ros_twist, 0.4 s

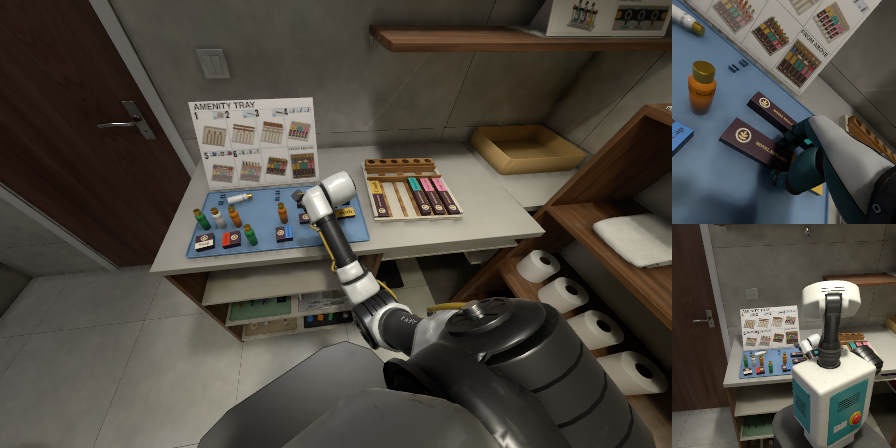R 537 -303 26, 0 0 -100, 93 -37 0, 36, tips 15 23 125, 22 73 128, 2 75 128, -10 40 66, -21 39 60. Base. Head -32 47. Camera 82 -45 579, 55 -36 -76, -52 -85 2

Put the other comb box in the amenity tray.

twist: {linear: {x: -0.023, y: -0.074, z: 0.162}, angular: {x: 0.00, y: 0.00, z: 0.57}}
gripper: {position: 0.035}
thumb: {thumb_x: -0.003, thumb_y: -0.022, thumb_z: -0.001}
index: {index_x: 0.000, index_y: 0.000, index_z: 0.000}
middle: {middle_x: 0.000, middle_y: 0.000, middle_z: 0.000}
ring: {ring_x: 0.000, ring_y: 0.000, ring_z: 0.000}
little: {little_x: 0.000, little_y: 0.000, little_z: 0.000}
cmd_vel: {linear: {x: 0.000, y: 0.000}, angular: {z: 0.000}}
head: {pan: 0.00, tilt: 0.00}
